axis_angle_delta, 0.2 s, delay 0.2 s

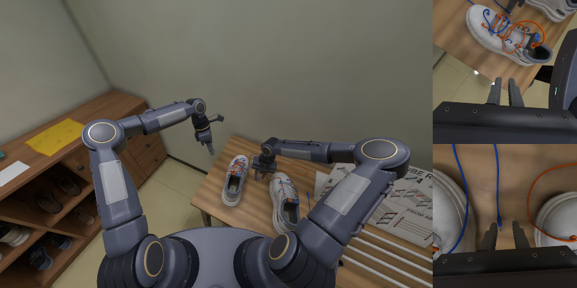R 436 -233 838, -8 2 -100, -29 -96 0, 28. L 480 20 997, -29 -29 -91, -94 -8 33, 13. Base. Head 0 49. Camera 52 -1 1538, 66 0 -75, 0 -100 0

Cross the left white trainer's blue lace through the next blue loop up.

right position: 0.7 -0.2 0.3; rotation: 0.28 0.96 0.05 7.5
left position: -0.1 0.3 0.1; rotation: -0.34 -0.27 -0.90 4.7
base: 0.0 0.0 0.0
head: 0.1 0.0
